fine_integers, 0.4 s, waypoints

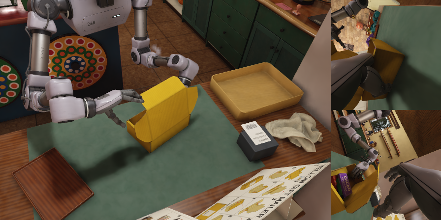R 519 -168 252, 42 56 -71, -28 83 48, 85, tips 15 -3 124, 25 96 125, 5 97 125, -15 97 122, -37 91 108. L 476 117 23, 55 -11 -83, 11 99 -7, 17, tips 15 -31 124, 22 -63 125, 5 -62 125, -12 -63 120, -31 -63 109. Base. Camera 1038 -478 888, -51 47 -72, 63 77 5
51918,-16848,25235,-2084,25061,7674,8465,1471,-314,12428,2504,9637,12521,500,9665,12495,-1525,9679,12168,-3741,9146,10814,47565,11712,2253,1093,25507,-1265,1660,1480,-3106,12404,2192,-6345,12543,500,-6187,12512,-1225,-6335,12028,-3137,-6278,10872,0,0,0

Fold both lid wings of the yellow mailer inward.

51897,-16859,25214,-2083,25062,7675,8432,1488,-294,12431,2521,9657,12518,500,9688,12495,-1546,9699,12166,-3866,9502,10639,47488,11744,2047,1105,25478,-1232,4876,1477,-1377,12407,2347,-7929,12541,500,-7974,12511,-1400,-8374,12148,-3477,-8001,10951,-1,-4,0
